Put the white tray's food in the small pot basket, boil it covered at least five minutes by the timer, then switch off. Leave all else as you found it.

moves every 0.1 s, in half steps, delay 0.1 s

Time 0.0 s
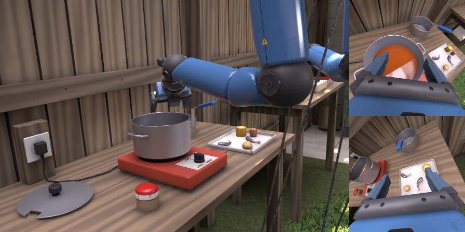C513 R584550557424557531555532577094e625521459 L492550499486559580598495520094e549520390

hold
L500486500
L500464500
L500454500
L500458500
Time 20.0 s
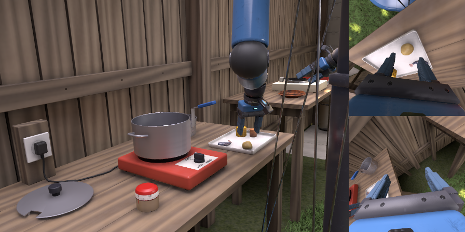C513 R652550613438557554577532555094e659521507 L567589534494596527402500480060e545512445

hold
hold
hold
hold
L499520506
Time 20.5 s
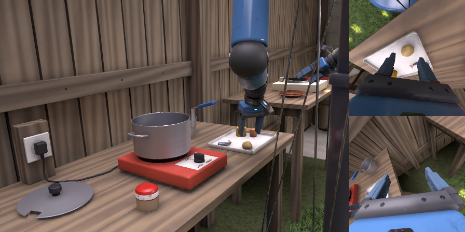C513 R652550613438557554577532555094e659521507 L567589534495596527402500480060e546512445

L499540510
L496544512
L496542512500500500497
L498538512
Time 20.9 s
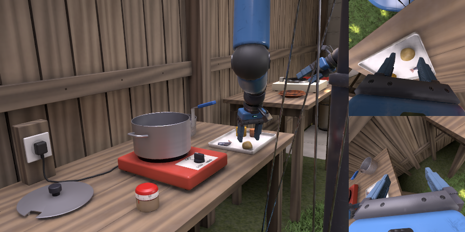C513 R652550613438557554577532555094e659521507 L567597536495596527402500480060e547514447

L499532510
L499518504
hold
L500500500500500500497
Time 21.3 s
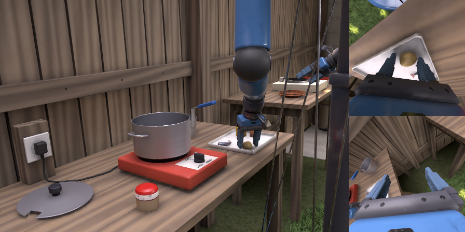C513 R652550613438557554577532555094e659521507 L567603538495596527402500480057e549515451

hold
L500498500500500500497
L500498500
L500500500500500500497
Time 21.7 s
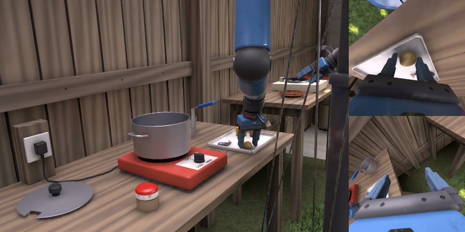C513 R652550613438557554577532555094e659521507 L566603538495596527402500480051e549515451

hold
L500500500500500500497
hold
L500498500500500500497
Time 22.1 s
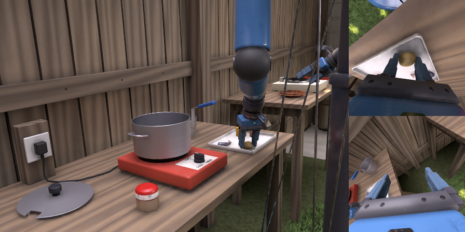C513 R652550613438557554577532555094e659521507 L566603538495596527402500480045e549515451

hold
L500500500500500500497
hold
hold
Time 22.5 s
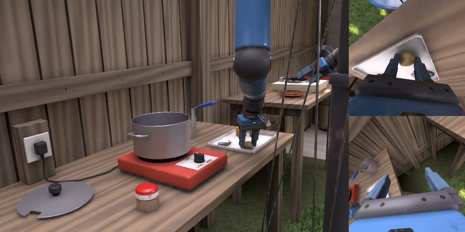C513 R652550613438557554577532555094e659521507 L566602538495596527402500480041e549515451

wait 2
L500474500
L498446502
L484424514502502502497
L468412526501504504500
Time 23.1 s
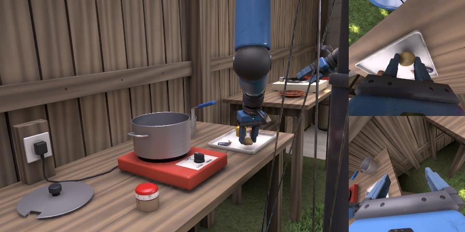C513 R652550613438557554577532555094e659521507 L566597538495596527402500480041e549515449

L456410536503504505500
L449414545505506505497
L445418549505506507500
L442420550503506507500
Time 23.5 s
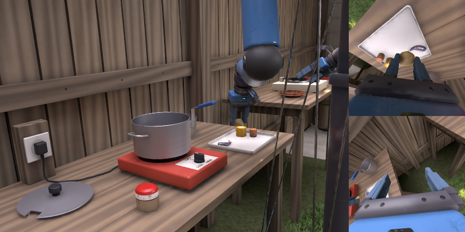C513 R652550613438557554577532555094e659521507 L557577545493595530401498484038e556515448

L440424552503506507500
L436428553503508507500
L433436557501508504500
L429446561499508504500
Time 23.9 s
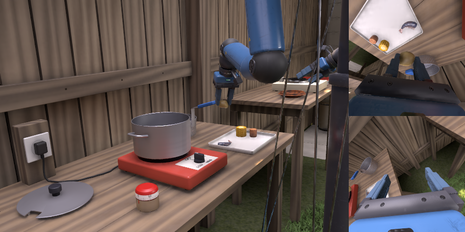C513 R652550613438557554577532555094e659521507 L544560557491594533401494489038e562518460

L424460564496508501500
L422476566492508501500
L420496565488508498500
L420514563486508496500
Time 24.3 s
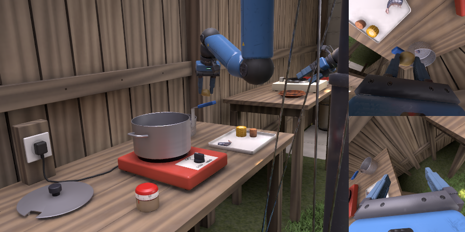C513 R652550613438557554577532555094e659521507 L527551571492595531400493496038e559522482

L422530562484508496500
L427542558482506495500
L432552555482506495500
L436560551482506495500
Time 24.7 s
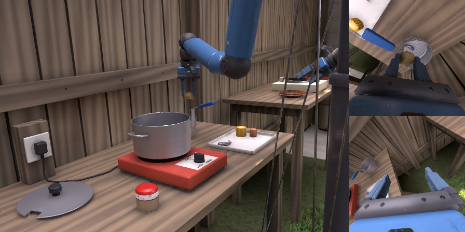C513 R652550613438557554577532555094e659521507 L510557584497598519400497503038e548518504

L452570540486504498500
L470574524492502499500
L489566508498502500500
L500548502
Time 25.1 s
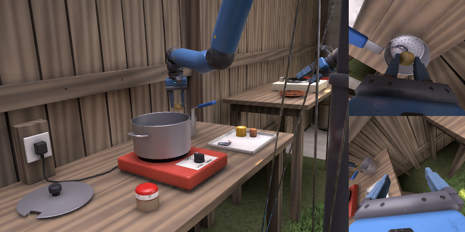C513 R652550613438557554577532555094e659521507 L499572593501600508400500506038e538512519

L504526499
L502508498
hold
hold
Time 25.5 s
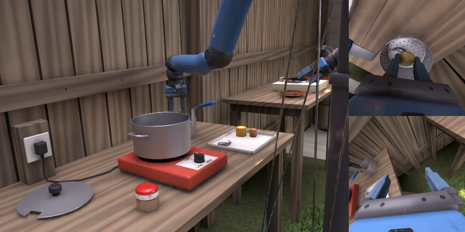C513 R652550613438557554577532555094e659521507 L499579594501600509400500507038e538511520

hold
L500522498
L500544498
L500554498
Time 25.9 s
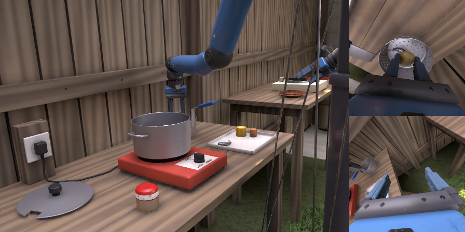C513 R652550613438557554577532555094e659521507 L499581594501600509400500507038e538511520

L498556500
L498558500
L500556500
L502548498
